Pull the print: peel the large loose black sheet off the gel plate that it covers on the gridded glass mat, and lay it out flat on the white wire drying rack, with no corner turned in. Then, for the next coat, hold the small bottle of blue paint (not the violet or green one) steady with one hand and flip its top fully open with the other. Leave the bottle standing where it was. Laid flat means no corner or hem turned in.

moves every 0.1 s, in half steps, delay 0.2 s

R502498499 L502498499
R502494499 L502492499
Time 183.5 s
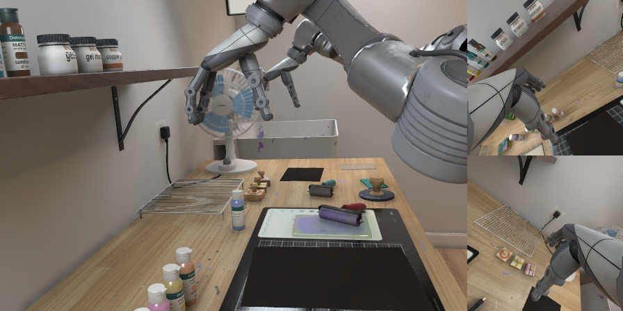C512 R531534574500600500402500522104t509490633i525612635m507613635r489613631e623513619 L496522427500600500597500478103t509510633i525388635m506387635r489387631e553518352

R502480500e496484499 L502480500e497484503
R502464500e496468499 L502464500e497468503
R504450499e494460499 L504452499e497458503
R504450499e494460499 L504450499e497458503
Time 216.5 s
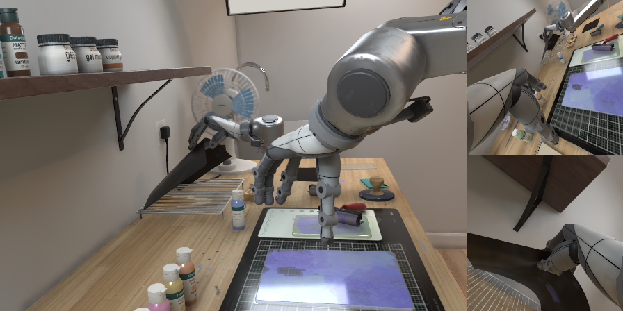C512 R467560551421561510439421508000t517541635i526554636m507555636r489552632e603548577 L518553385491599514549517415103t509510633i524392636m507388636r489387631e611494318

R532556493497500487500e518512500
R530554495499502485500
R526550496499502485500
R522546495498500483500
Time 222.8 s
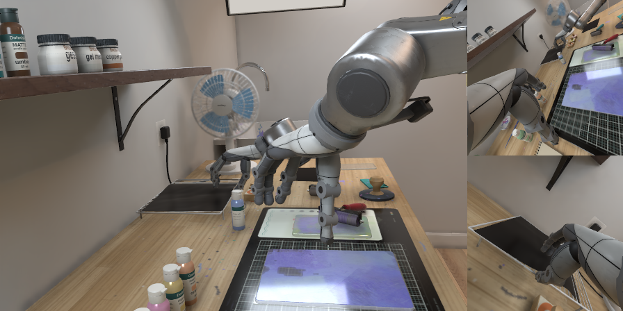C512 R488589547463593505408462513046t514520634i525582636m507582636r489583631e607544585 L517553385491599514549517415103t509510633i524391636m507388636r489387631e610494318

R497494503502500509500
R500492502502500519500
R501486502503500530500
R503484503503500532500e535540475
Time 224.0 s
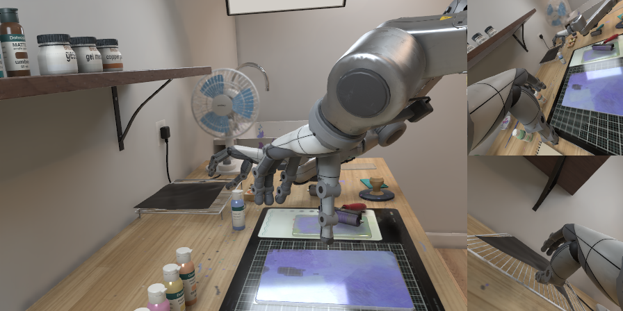C512 R483584548433573509427432510046t513519634i525582636m507582636r489583631e616557576 L517553385491599514549517415103t509510633i525391636m507388636r489387631e610494318

hold
hold
hold
R504488501501500515500
R506480501504500528500
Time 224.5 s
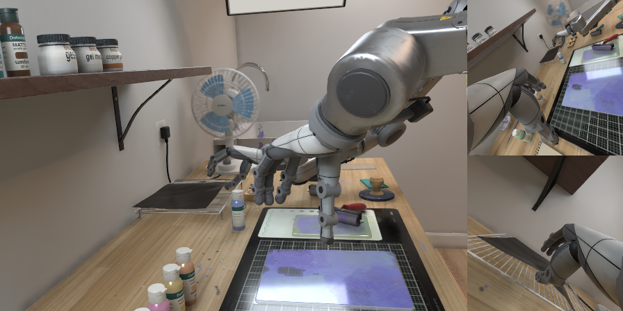C512 R483584548432573509428432510046t513519634i525582636m507582636r489583631e616557575 L517553385491599514549517415103t509510633i525391636m507388636r489387631e610494318

R508480502504500528500
R503478503503500523500
R497476503502498517500
R493476502501498513500
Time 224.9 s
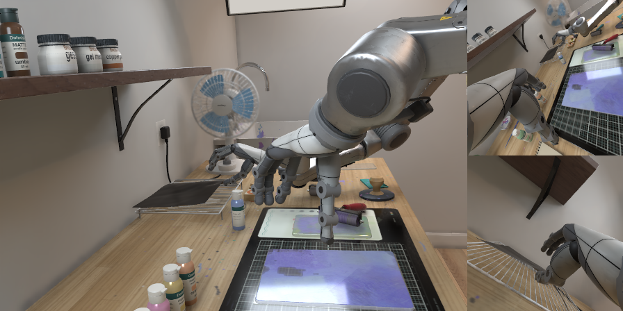C512 R483579548421560511440420508046t513519634i525582636m507582636r489583631e618560573 L518553385491599514549517415103t509510633i525391636m507388636r489387631e610494318

R491480504
R488488505
R488492505
R489496503
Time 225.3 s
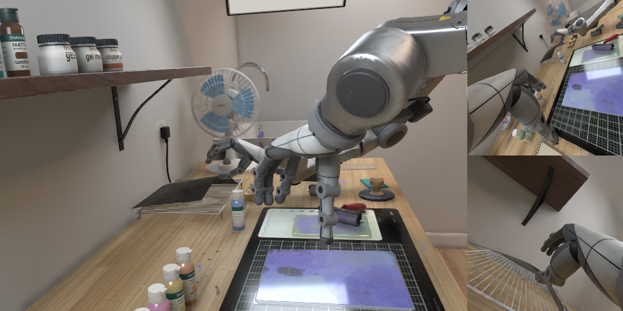C512 R481575549417554511446416507046t513519634i525582636m507582636r489583631e616558574 L517553385491599514549517415103t509510633i525391636m507388636r489387631e610494318

hold
hold
R503498503
hold
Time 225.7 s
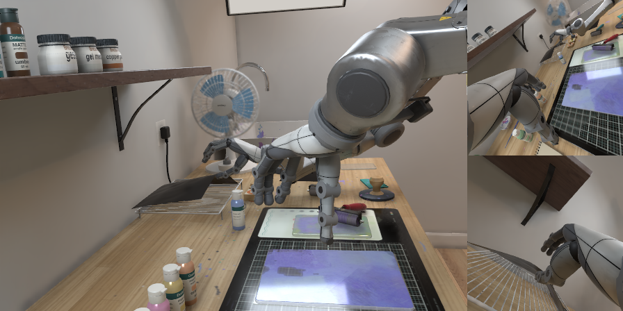C512 R479575549417554511446416507046t513519634i525582636m507582636r489583631e614557574 L517553385491599514549517415103t509510633i525391636m507388636r489387631e610494318

hold
R496498501499504498500
R489500502499506498500
R488502499499508496500
R485502501499508496500
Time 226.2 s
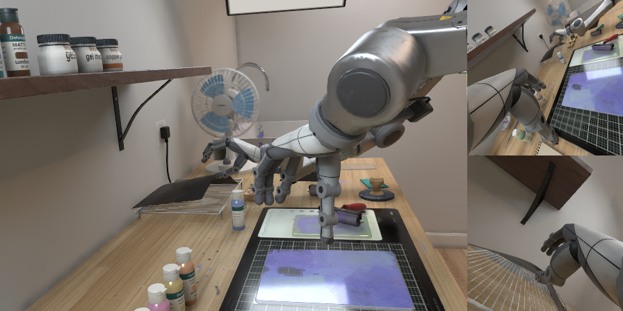C512 R478575549418555512445417509046t513519634i525582636m507582636r489583631e614557573 L517553385491599514549517415103t509510633i525391636m507388636r489387631e610494318

R487502501500508498500
R489500502500508500500
hold
R500498502
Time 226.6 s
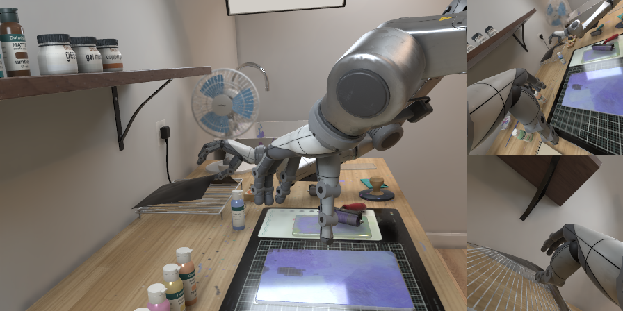C512 R475576550420557517444418512046t513519634i525582636m507582636r489583631e611558569 L517553385491599514549517415103t509510633i525390636m507388636r489387631e610494318

hold
Rt500503500i500498500m500498500r500498500
Rt501506500i500494500m500494500r500495500
hold
Rt501505500i500494500m500494500r500495500
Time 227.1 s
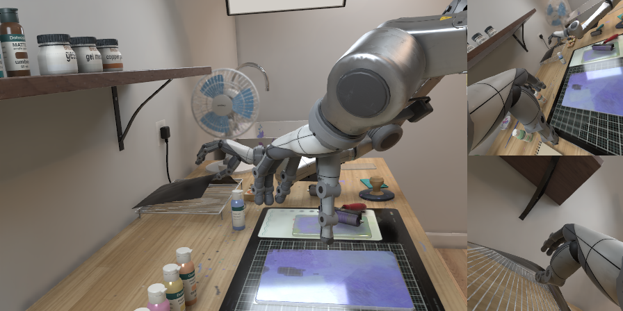C512 R474576550420557518444418513045t514520634i525582636m507582636r489582631e610559567 L517553385491599514549517415103t509510633i525390636m507388636r489387631e610494318

Rt501504500i500494500m500494500r500495500
Rt501504500i500494500m500494500r500495500
Rt501504500i500494500m500494500r500495500
Rt501504500i500494500m500494500r500495500
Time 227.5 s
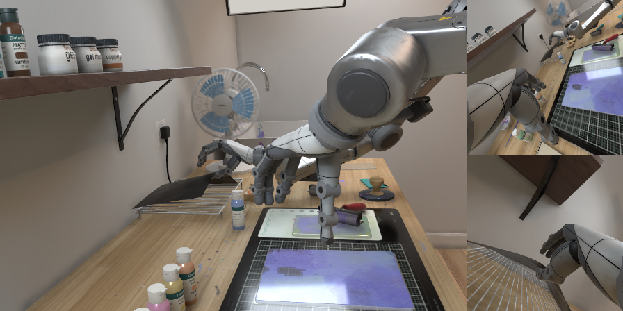C512 R474576550420557518444418513031t515526634i525574636m507574636r489576631e610559567 L517553385491599514549517415103t509510633i525390636m507388636r489387631e610494318

Rt501504500i500494500m500494500r500495500
Rt501504500i500494500m500494500r500495500
Rt501504500i500494500m500494500r500495500
Rt501504500i500494499m500494499r500495500
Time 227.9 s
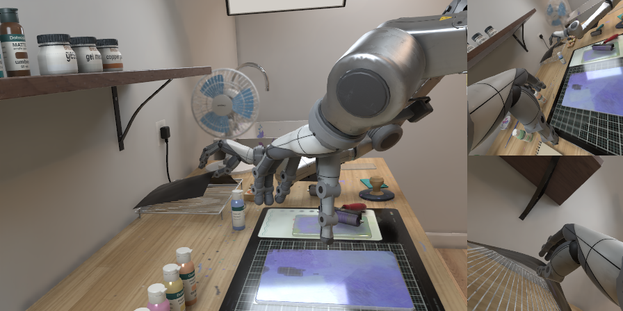C512 R474576550420557518444418513017t515532634i525565636m507565636r489568631e610559567 L517553385491599514549517415103t509510633i525390636m507388636r489387631e610494318

Rt501504500i500493499m500494499r500495500
Rt501504500i500494500m500494500r500495500
Rt501505500m500495500r500495500
Rt501505500i499495499m500495500r500495500
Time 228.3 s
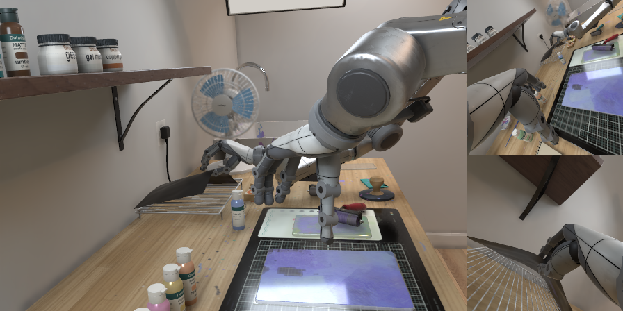C512 R474576550420557518444418513006t516536634i525558635m507558635r489563631e610559567 L517553385491599514549517415103t509510633i525390636m507388636r489387631e610494318

Rt501505500m500496500r500495500
Rt501505500r500495500
Rt501507499r500495500
Rt501508499
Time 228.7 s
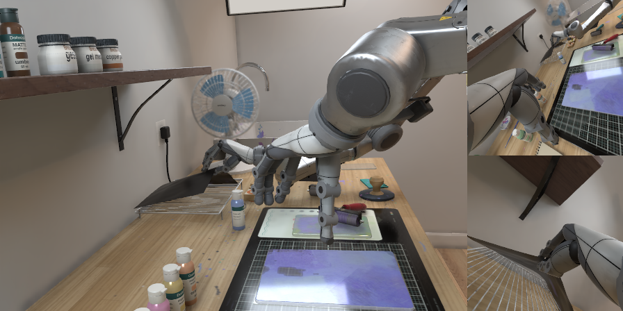C512 R474576550420557518444418513000t517539635i525554635m507553636r489556631e610559567 L517553385491599514549517415103t509510633i525390636m507388636r489387631e610494318

Rt501507498m499497498
Rt501508498i499497499
Ri499496499
hold
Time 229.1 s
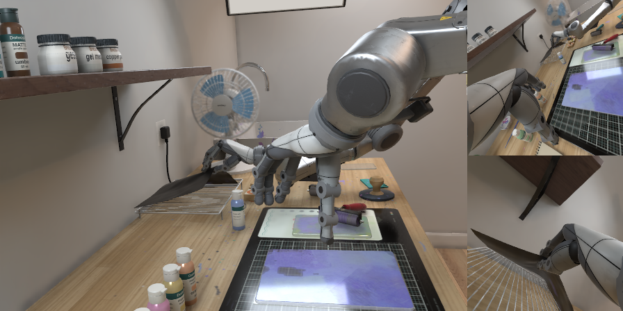C512 R474576550420557518444418513000t517541635i525554636m507553636r489552631e610559567 L517553385491599514549517415103t509510633i525390636m507388636r489387631e610494318

hold
R504498501
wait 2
R504496501
hold
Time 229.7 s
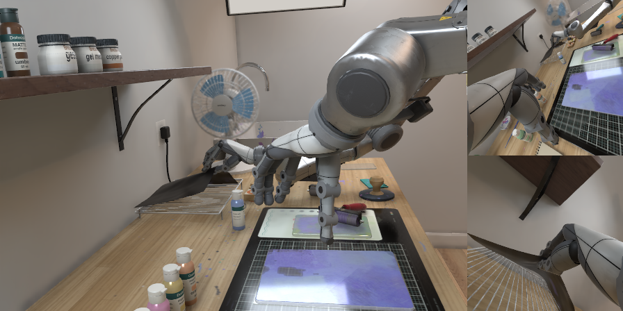C512 R474576550420557518444418513000t517541635i525553636m506553636r489551631e610559567 L517553385491599514549517415103t509510633i525390636m507388636r489387631e610494318

hold
hold
hold
R504496501
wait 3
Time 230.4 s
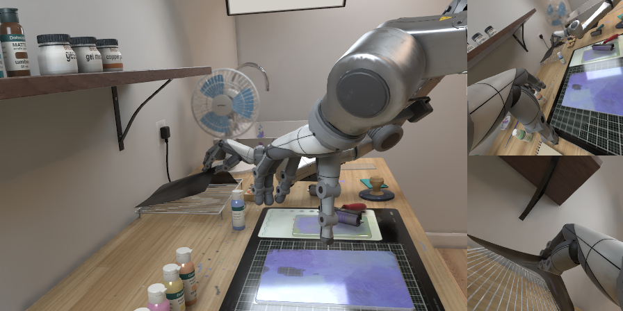C512 R474575549420557517444418513000t517541635i525553636m506553636r489551631e610559567 L517553385491599514549517415103t509510633i525390636m507388636r489387631e610494318

R504498501
hold
R505496497500500498500
R506496491
R510496484499498496500
R513496479498496491500
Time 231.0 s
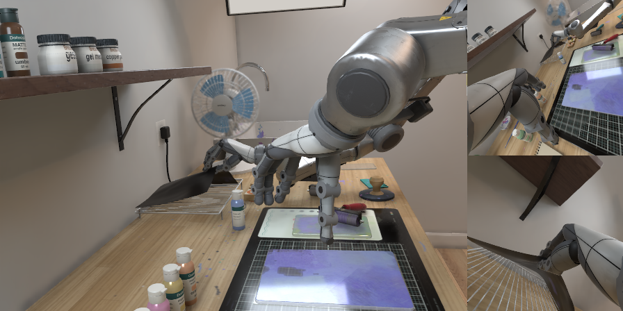C512 R475575549420558517444418513000t517541635i525553636m506553636r489551631e611559567 L517553385491599514549517415103t509510633i525390636m507388636r489387631e610494318

R514496475498496491500
R514498475498498491500
R514498475498498491500
R514500475498498491500
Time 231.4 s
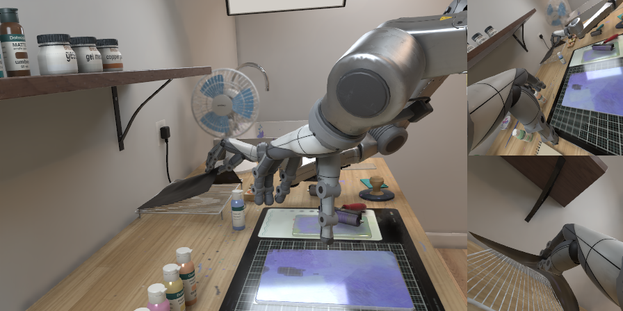C512 R478575543424563515438423512000t517541635i525553636m506553636r489551631e613562564 L517553385491599514549517415103t509510633i525390636m507388636r489387631e610494318

R513502472498498489500e497500497
R513504472498496489500
R512502474498496489500
R512502476498498491500
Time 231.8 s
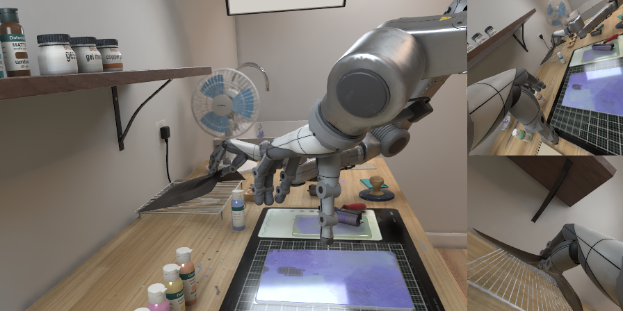C512 R480576536429569512432428512000t517541635i525554636m506553636r489551631e613562563 L517553385491599514549517415103t509510633i525390636m507388636r489387631e610494318

R508500483499498494500
R507500489499498496500
hold
hold
